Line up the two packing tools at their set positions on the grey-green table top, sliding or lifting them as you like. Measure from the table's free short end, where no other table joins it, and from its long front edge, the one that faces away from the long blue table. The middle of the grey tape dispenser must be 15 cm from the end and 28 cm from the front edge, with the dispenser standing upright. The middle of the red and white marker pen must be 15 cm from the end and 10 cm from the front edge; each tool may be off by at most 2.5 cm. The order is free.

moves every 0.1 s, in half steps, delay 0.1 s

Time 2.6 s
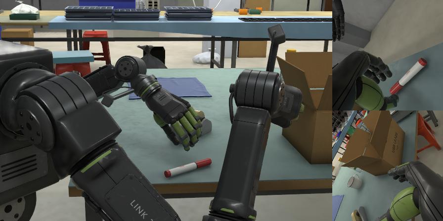C517 R550556471476523595595528517096t515488623i521606624m504606625r487607622l472604602e513600383 L510598508541591512445514582035t515478624i521428625m504428625r488428622l473425609e413589535

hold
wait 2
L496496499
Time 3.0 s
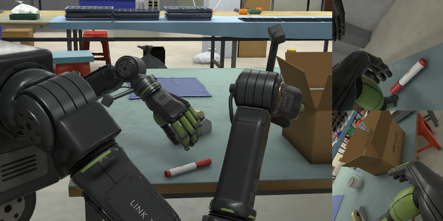C517 R550556471476523595595528517096t515488623i521606624m504606625r487607622l472604602e513600383 L510598508541591512445514582035t515478624i521428625m504428625r488428622l473425609e413589535

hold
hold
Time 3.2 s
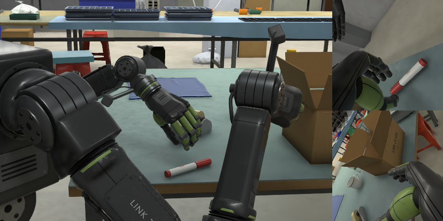C517 R550556471476523595595528517096t515488623i521606624m504606625r487607622l472604602e513600383 L510598508541591512445514582035t515478624i521428625m504428625r488428622l473425609e413589535

L498498499
L503506490
L510518480
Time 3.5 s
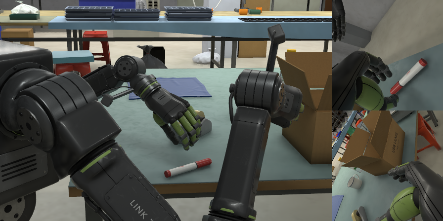C517 R550556471476523595595528517096t515488623i521606624m504606625r487607622l472604602e513600383 L510598508541590512445514582035t515478624i521428625m504428625r488428622l473425609e413589534

L513530477500498500500
L512538480
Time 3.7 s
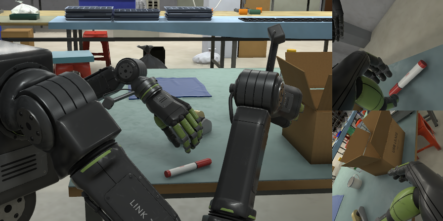C517 R550556471476523595595528517096t515488623i521606624m504606625r487607622l472604602e513600383 L512601505541591512444514582035t515478624i521428625m504428625r488428622l473425609e414591533

L506538485
L502534492
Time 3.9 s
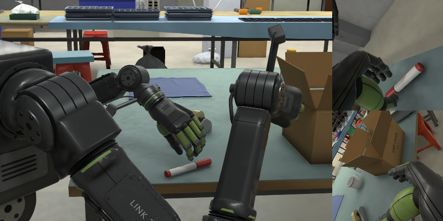C517 R550556471476523595595528517096t515488623i521606624m504606625r487607622l472604602e513600383 L513605503540591512444514582035t515478624i521428625m504428625r488428622l473425609e414593531

L501526498500500500500
L500518500
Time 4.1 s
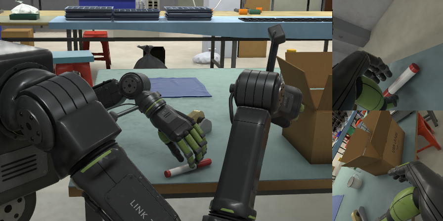C517 R550556471476523595595528517096t515488623i521606624m504606625r487607622l472604602e513600383 L513608503540591512444514582035t515478624i521428625m504428625r488428622l473425609e413593531

hold
hold
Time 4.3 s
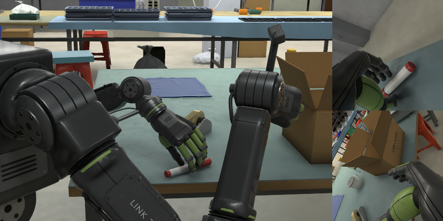C517 R550556471476523595595528517096t515488623i521606624m504606625r487607622l472604602e513600383 L514610503540591512444514582035t514478624i521428625m504428625r488428622l473425609e413594530

Lt501500501
hold
Lt501495501i500505500m500505500r500506500l500506500
Lt501488500i500511500m500511500r500512500l500512500
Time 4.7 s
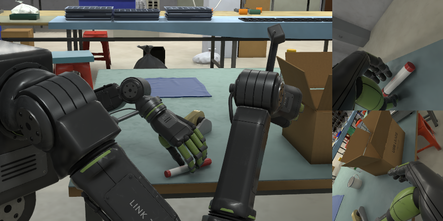C517 R550556471476523595595528517096t515488623i521606624m504606625r487607622l472604602e513600383 L513610503540591513444514582034t514478624i521428625m504428625r488428622l473425609e413594530

Lt501488500i500511500m500511500r500512500l500512500
Lt501488499i500511500m500511500r500506500l500508500
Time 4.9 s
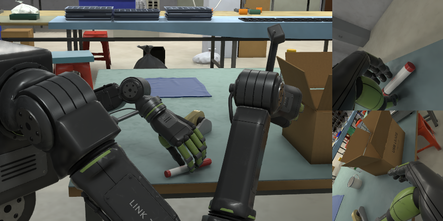C517 R550556471476523595595528517096t515488623i521606624m504606625r487607622l472604602e513600383 L513610503540591513444514582022t514472625i521435625m504435625r487435622l472433609e413594530

Lt502495499i500502500m500501500r500504500l500505500
Lt502490497i500504498m500500499r500503500l500503500
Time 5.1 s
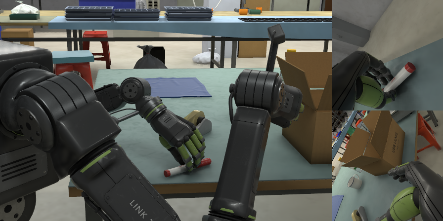C517 R550556471476523595595528517096t515488623i521606624m504606625r487607622l472604602e513600383 L513610503540591513444514582013t514468625i521439626m504440625r488439622l472438609e413594530

Lt503484494i499507496m500501498
Lt502487496i499507497
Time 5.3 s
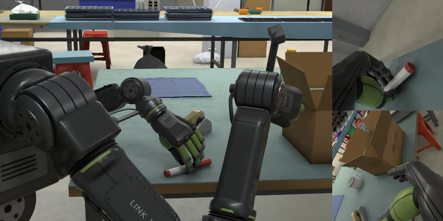C517 R550556471476523595595528517096t515488623i521606624m504606625r487607622l472604602e513600383 L513611503540591513444514582012t514466624i521439625m504439625r487441622l472440609e413594530

Lt502491497r500502500l500501500
L498486501t502493498i500508498
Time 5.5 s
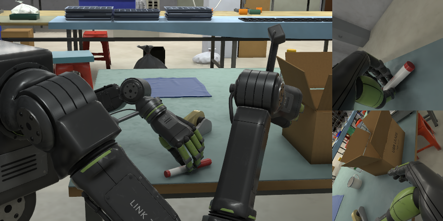C517 R550556471476523595595528517096t515488623i521606624m504606625r487607622l472604602e513600383 L513611503540591512444514582011t514465623i521438625m504439624r488442622l472440609e413594530

L498474501t502492498
L498462499
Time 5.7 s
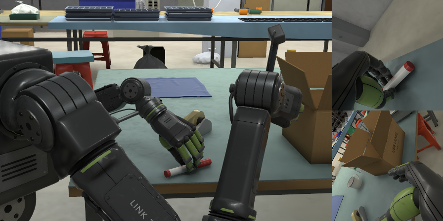C517 R550556471476523595595528517096t515488623i521606624m504606625r487607622l472604602e513600383 L513609503540591512444514582011t514465624i521438625m504439624r488444622l472441609e414593530

L498458499
L498470499
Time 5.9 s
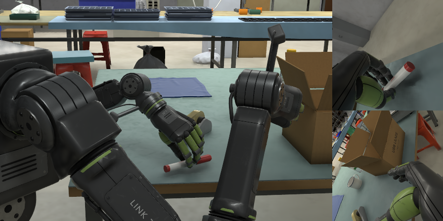C517 R550556471476523595595528517096t515488623i521606624m504606625r487607622l472604602e513600383 L513605503540591512444514582011t514466624i521439625m504439624r488444622l472441609e415591531

L498488499
hold
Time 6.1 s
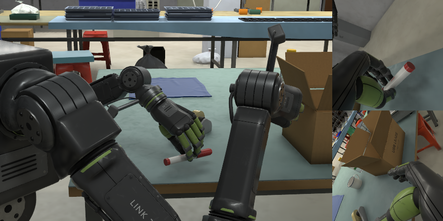C517 R550556471476523595595528517096t515488623i521606624m504606625r487607622l472604602e513600383 L513603503540591512444514582011t514466624i521439625m504439624r488444622l472441609e415591531

hold
L481498503
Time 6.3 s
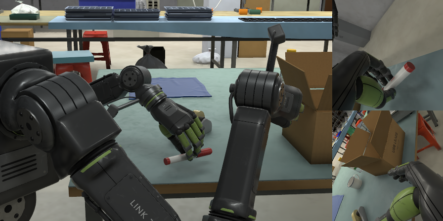C517 R550556471476523595595528517096t515488623i521606624m504606625r487607622l472604602e513600383 L513603503540591512444514582011t514466624i521439625m504439624r488444622l472441609e415591531

L461498506
L445498510
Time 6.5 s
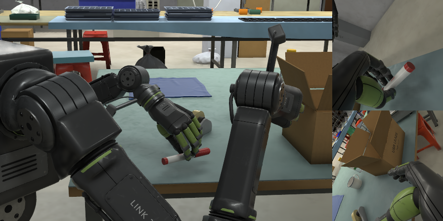C517 R550556471476523595595528517096t515488623i521606624m504606625r487607622l472604602e513600383 L510603503540591513444514582011t514466624i521439625m504439624r488444622l472441609e412592533

L432500512
L419500515
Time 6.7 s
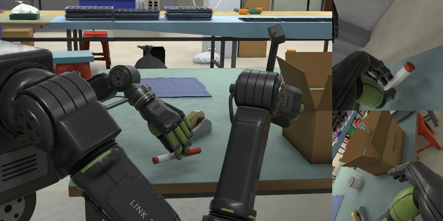C517 R550556471476523594595528517096t515488623i521606624m504606625r487607622l472604602e513600383 L503603505541591513444514582011t514466624i521439625m504439624r488444622l472441609e406594535

L410500516t501490497i499508498m500502500l500501500
L411502514500502500500t501488496i499509497
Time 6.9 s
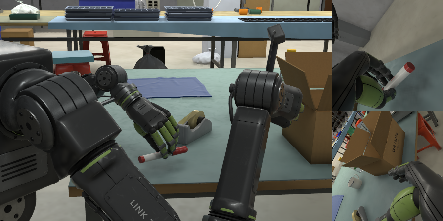C517 R550556471476523594595528517096t515488623i521606624m504606625r487607622l472604602e513600383 L494603507541590513444514582011t514466624i521439625m504439624r488444622l472441609e397595537

L420508513t501486496i499510497m500503500
L441520510m500504499
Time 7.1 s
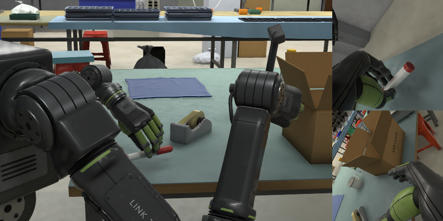C517 R550556471476523594595528517096t515488623i521606624m504606625r487607622l472604602e512600383 L485604508541590513444514582011t513465624i521439625m504439625r488444622l472442609e389596539

L465532507t502485495i500511496r500501500
L483532501t502488496i500510497l500501500
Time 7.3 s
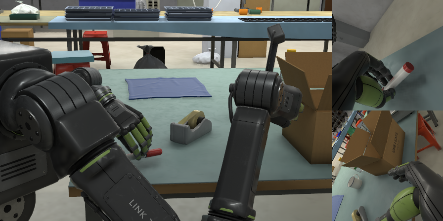C517 R550556471476523595595528517096t515488623i521606624m504606625r487607622l472604602e512600382 L481607509541590512444514582010t513465624i521439625m504440625r488444622l472442609e384598539

L494524500t502491497i500509497m501503499
L498512501
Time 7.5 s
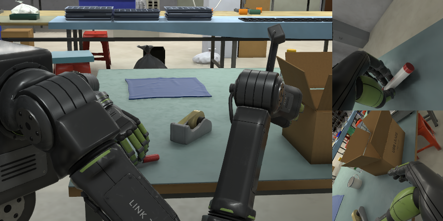C517 R550556471476523595595528517096t515488623i521606624m504606625r487607622l472604602e512600382 L480610509541590512444514582011t513465624i521439625m504440625r488445622l472443609e382599538

Lt502490497
Lt502489497m500503499
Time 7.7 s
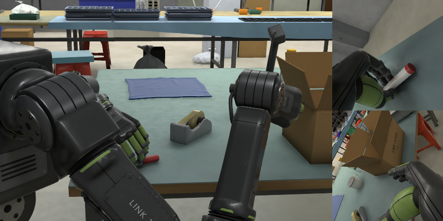C517 R550556471476523595595528517096t515488623i521606624m504606625r487607622l472604602e512600382 L480611509541590512445514582011t513466624i521439625m504440625r488445622l472443609e382599538

Lt502487496i499509497
Lt502490497i499507498
Lt501497499i500503499m500501500
Lt500501500i500499500m500499500r500499500l500499500
Lt500503500i500497500m500497500r500496500l500496500
Lt500505500i500495500m500495500r500494500l500494500
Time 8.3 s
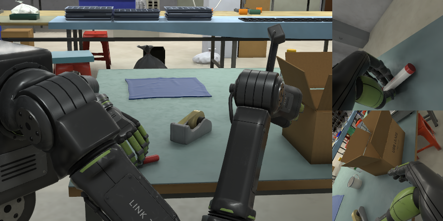C517 R550556471476523595595528517096t515488623i521606624m504606625r487607622l472604602e512600383 L480611509541590512445514582014t513467624i521438625m504439625r488444622l472442609e382599538

Lt501510500i500491500m500491500r500486500l500488500
Lt502511500i500494500m500492500r500490500l500489500
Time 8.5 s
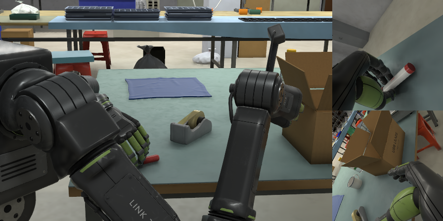C517 R550556471476523595595528517096t515488623i521606624m504606625r487607622l472604602e512600383 L480611509541590512444514582017t513468623i521435625m504436625r488440622l472439609e382599538

Lt503512501i500497500m500496500r500492500l500491500
Lt504510501
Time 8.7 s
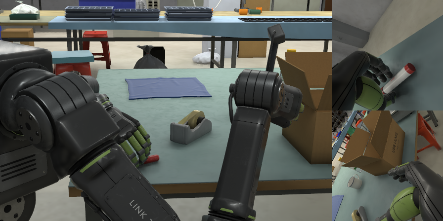C517 R550556471476523595595528517096t515488623i521606624m504606625r487607622l472604602e512600383 L480611509541590512444514582028t513474623i521430625m504430625r487431622l472430609e382599538

hold
Lt504508501
Lt504507502
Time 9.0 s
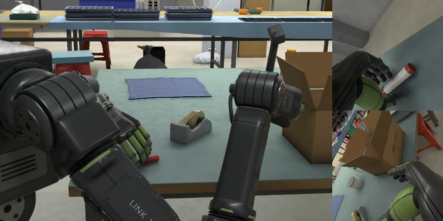C517 R550556471476523595595528517096t515488623i521606624m504606625r487607622l472604602e513600382 L480610509541590512445514582030t514476624i521431625m504430625r487430622l472428609e382599538

hold
Lt505506502
hold
L497500503t505514501i500493500m500493500r500493500l500493500
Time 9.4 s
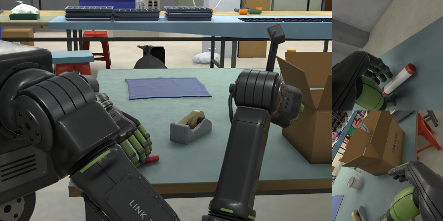C517 R550556471476523595595528517096t515488623i521606624m504606625r487607622l472604602e513600382 L480610509541590513445514582030t514476624i521431625m504430625r487430622l472428609e382599538

L497484503t506528499i500481500m500481500r500483500l500482500
L499466504t506539497i500475500m500479501r500480501l500479498
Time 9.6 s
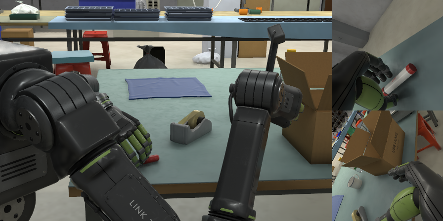C517 R550556471476523595595528517096t515488623i521606624m504606625r487607622l472604602e513600383 L480609509541591513444513582048t517487625i521424626m504424625r487424622l472420610e382598538

L506442514498496499500t501525497m500481500r500483500l501486497
L515432527498492499500t496504500r500488499l501492497
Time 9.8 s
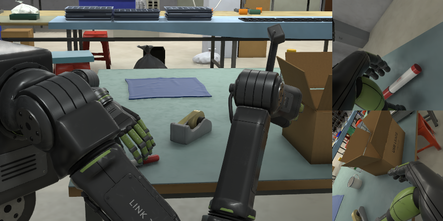C517 R550556471476523595595528517096t515488623i521606624m504606625r487607622l472604602e513600383 L481604511541591513443514581087t520510623i521407626m504409626r487410623l472407608e384596540

L527438553499488498500t495492502r500494499
L537454575499486498500
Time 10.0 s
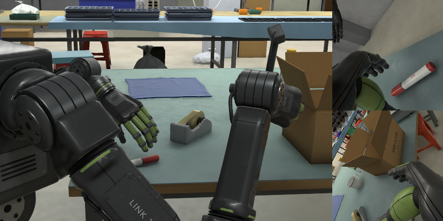C517 R550556471476523595595528517096t515488623i521606624m504606625r487607622l472604602e512600382 L484597516541590514440515579086t516507624i521405625m504405625r487405622l472404606e388592542

L542468589499484498500t499495501
L544478593499482498500
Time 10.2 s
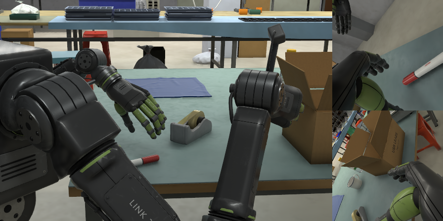C517 R550556471477523595595528517096t515488623i521606624m504606625r487607622l472604602e512600382 L488593525540590515436516575083t515503625i521405625m504405625r487405622l472403606e391589544

L544482593499482498500
L545480592499482496500
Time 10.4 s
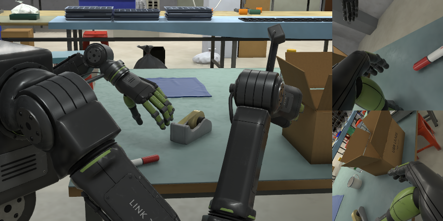C517 R550556471477523595595528517096t515488623i521606624m504606625r487607622l472604602e512600382 L493592535539590517431517570082t515502625i521405625m504405625r487405622l473403606e394586545

L544480593499482496500
L545482592499482498500
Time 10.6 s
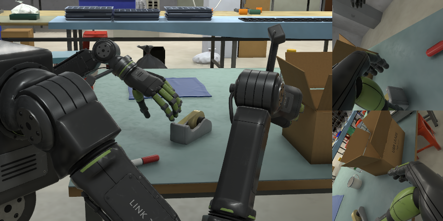C517 R550556471477523595595528517096t515488623i521606624m504606625r487607622l472604602e512600382 L497590543539590519428518567082t515502625i521405625m504405625r487405622l473403606e396585545

L541482584499484498500
L535484574499486496500
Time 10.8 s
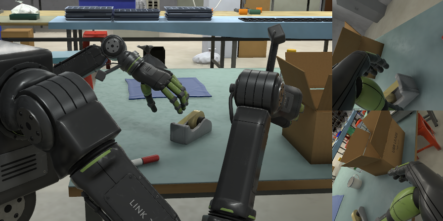C517 R550556471477523595595528517096t515488623i521606624m504606625r487607622l472604602e512600382 L504588555538590520423519561082t515502625i521405625m504405625r487405622l473403606e402579546

L527486559501488496500
L519490545501492498500
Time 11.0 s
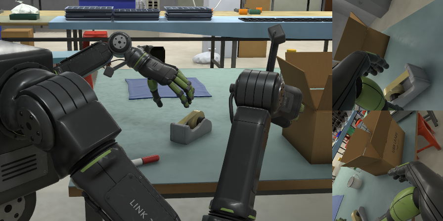C517 R550556471477523595595528517096t515488623i521606624m504606625r487607622l472604602e512600382 L507587561538590522421520557082t515502625i521405625m504405625r487405622l473403606e406577546

L510492524501496498500
L502496507
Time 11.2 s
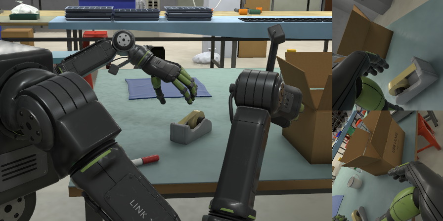C517 R550556471476523595595528517096t515488623i521606624m504606625r487607622l472604602e512600382 L509586564538590522420520556082t515502625i521405625m504405625r487405622l473403606e407575546

hold
hold
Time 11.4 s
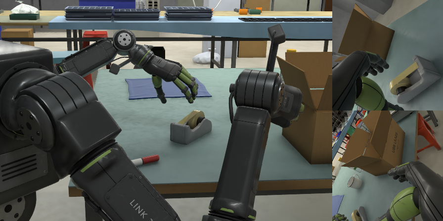C517 R550556471476523595595528517096t515488623i521606624m504606625r487607622l472604602e512600382 L509586564539590522420521556082t515502625i521405625m504405625r487405622l473403606e407575546

L514506496
L531514494502498501500
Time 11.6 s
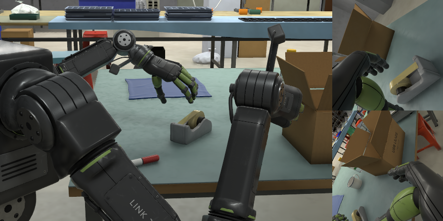C517 R550556471476523595595528517096t515488623i521606624m504606625r487607622l472604602e512600382 L510587564539590522420521556082t515502625i521405625m504405625r487405622l473403606e408575545

L540528490
L542538491
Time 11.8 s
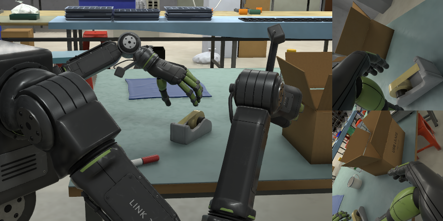C517 R550556471476523595595528517096t515488623i521606624m504606625r487607622l472604602e512600382 L514590563538590523419520556082t515502625i521405625m504405625r487405622l473403606e412575543

L531552494
L517560499501498498500
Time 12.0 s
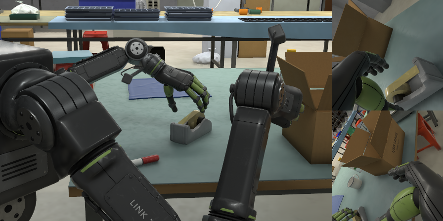C517 R550556471476523595595528517096t515488623i521606624m504606625r487607622l472604602e512600382 L519596562538590523419520556082t515502625i521405625m504405625r487405622l473403606e415576541

L504558501
L500546500
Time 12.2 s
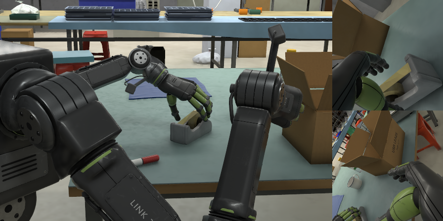C517 R550556471476523595595528517096t515488623i521606624m504606625r487607622l472604602e513600382 L519602563538589523419520555082t515502625i521405625m504405625r487405622l473403606e415579540

L500534500
L500522500
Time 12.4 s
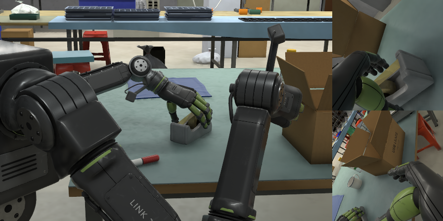C517 R550556471476523594595528517096t515488623i521606624m504606625r487607622l472604602e513600382 L520607563538589524419520555082t515502625i521405625m504405625r487405622l473403606e415580539

L498510499
hold
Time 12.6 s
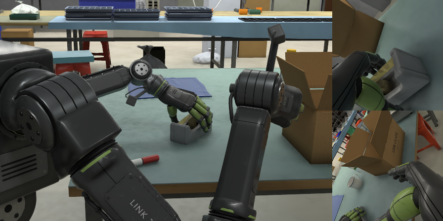C517 R550556471476523595595528517096t515488623i521606624m504606625r487607622l472604602e512600382 L520608562538589523419520555082t515502625i521405625m504405625r487405622l473403606e415581538

hold
Lt500496499i500506500m500506500r500506500l500505502
Lt500490499i500512500m500512500r500512500l500511503
